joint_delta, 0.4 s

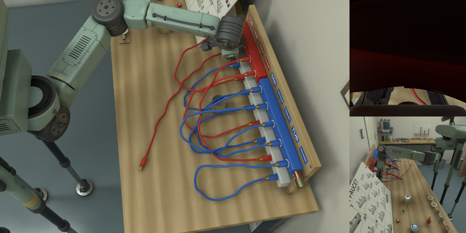R joints -56 105 89 85 -75 -94 -25, 829 236 60, 21 45 -87, 1 -89 -45, 26. Torso joints 585. Base. Camera 516 -519 935, 8 51 -86, 99 -16 0

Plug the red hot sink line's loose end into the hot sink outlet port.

R497508489510493489496499 B500500500
